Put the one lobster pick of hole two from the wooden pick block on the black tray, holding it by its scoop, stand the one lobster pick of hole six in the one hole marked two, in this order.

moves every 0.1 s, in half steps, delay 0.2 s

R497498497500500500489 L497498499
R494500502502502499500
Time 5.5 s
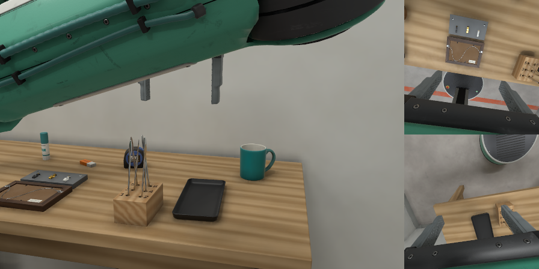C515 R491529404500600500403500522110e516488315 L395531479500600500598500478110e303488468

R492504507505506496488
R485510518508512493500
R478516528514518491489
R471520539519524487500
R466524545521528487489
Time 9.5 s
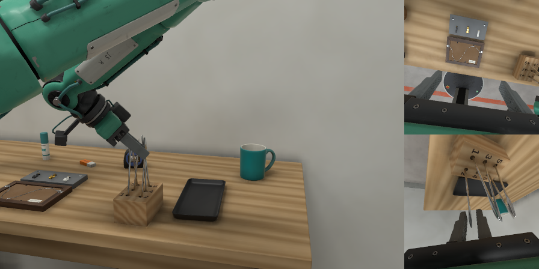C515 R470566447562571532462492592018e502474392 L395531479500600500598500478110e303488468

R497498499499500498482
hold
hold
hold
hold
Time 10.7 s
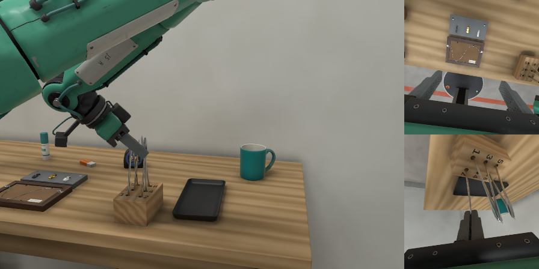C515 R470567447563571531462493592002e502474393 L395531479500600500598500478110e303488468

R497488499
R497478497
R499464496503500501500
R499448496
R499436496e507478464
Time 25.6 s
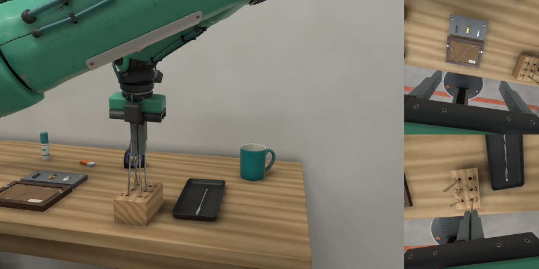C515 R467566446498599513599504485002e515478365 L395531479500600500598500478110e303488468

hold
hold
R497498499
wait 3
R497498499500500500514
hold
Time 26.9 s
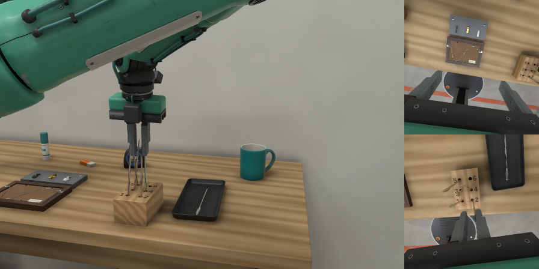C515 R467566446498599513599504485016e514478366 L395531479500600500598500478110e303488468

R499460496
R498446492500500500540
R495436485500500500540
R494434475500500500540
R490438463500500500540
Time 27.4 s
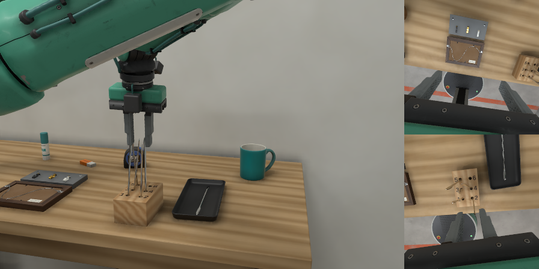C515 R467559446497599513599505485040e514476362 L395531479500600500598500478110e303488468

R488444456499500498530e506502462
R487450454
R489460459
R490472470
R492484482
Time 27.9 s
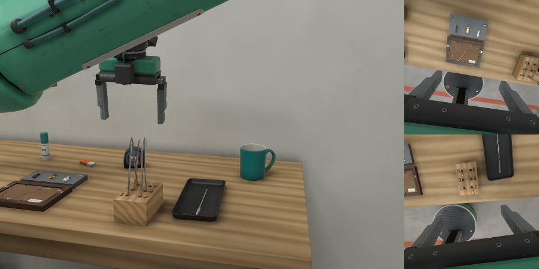C515 R465544437498599514599504485110e516475352 L395531479500600500598500478110e303488468

R495492491
hold
hold
hold
hold
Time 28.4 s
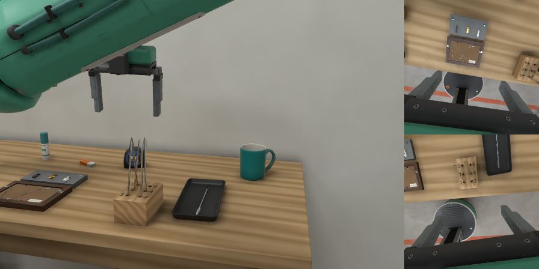C515 R464540433498599513599504485110e516476348 L395531479500600500598500478110e303488468

hold
hold
hold
hold
hold
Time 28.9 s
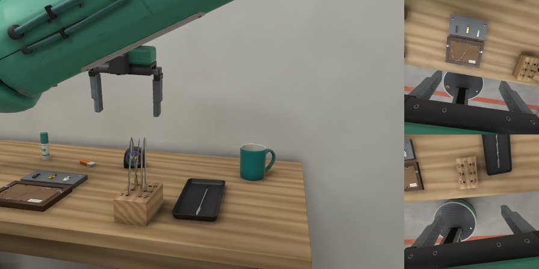C515 R464540433498599513599504485110e516476348 L395531479500600500598500478110e303488468

hold
hold
hold
hold
hold
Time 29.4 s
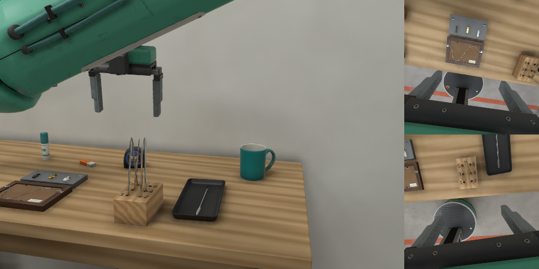C515 R464540433498599513599504485110e516476348 L395531479500600500598500478110e303488468

done
